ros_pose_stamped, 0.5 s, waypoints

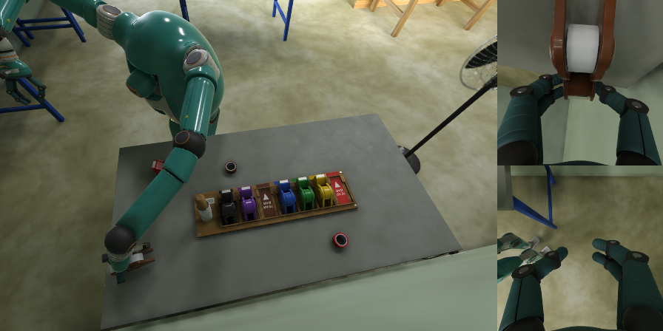R 441 -327 201, 29 24 -93, 73 -68 5, 36, tips 0 -27 145, 12 26 146, -12 26 146. L 688 382 75, 37 -24 -90, 54 84 0, 38, tips 0 27 145, 12 -28 146, -12 -28 146. Base. Camera 533 760 879, -43 -26 -87, -56 83 3
right_pose: {position: {x: 0.4413, y: -0.3269, z: 0.2008}, orientation: {x: -0.898, y: -0.395, z: -0.184, w: 0.055}}
right_gripper: {position: 0.0362}
right_thumb: {thumb_x: 0.0000, thumb_y: -0.0272, thumb_z: 0.1451}
right_index: {index_x: 0.0115, index_y: 0.0260, index_z: 0.1461}
right_middle: {middle_x: -0.0115, middle_y: 0.0262, middle_z: 0.1465}
left_pose: {position: {x: 0.6875, y: 0.3817, z: 0.0745}, orientation: {x: 0.274, y: 0.935, z: -0.065, w: 0.216}}
left_gripper: {position: 0.0383}
left_thumb: {thumb_x: 0.0000, thumb_y: 0.0271, thumb_z: 0.1449}
left_index: {index_x: 0.0115, index_y: -0.0282, index_z: 0.1464}
left_middle: {middle_x: -0.0115, middle_y: -0.0283, middle_z: 0.1463}
base: {forward: 0.0000, left: 0.0000, turn_left: 0.000}

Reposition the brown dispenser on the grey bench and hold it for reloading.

right_pose: {position: {x: 0.4412, y: -0.3270, z: 0.2006}, orientation: {x: -0.899, y: -0.395, z: -0.184, w: 0.055}}
right_gripper: {position: 0.0359}
right_thumb: {thumb_x: 0.0000, thumb_y: -0.0268, thumb_z: 0.1453}
right_index: {index_x: 0.0115, index_y: 0.0253, index_z: 0.1459}
right_middle: {middle_x: -0.0115, middle_y: 0.0253, middle_z: 0.1458}
left_pose: {position: {x: 0.6879, y: 0.4195, z: 0.1297}, orientation: {x: -0.052, y: 0.981, z: 0.016, w: 0.189}}
left_gripper: {position: 0.0238}
left_thumb: {thumb_x: 0.0000, thumb_y: 0.0028, thumb_z: 0.1362}
left_index: {index_x: 0.0115, index_y: -0.0084, index_z: 0.1405}
left_middle: {middle_x: -0.0115, middle_y: -0.0086, middle_z: 0.1405}
base: {forward: -0.0001, left: 0.0001, turn_left: 0.000}
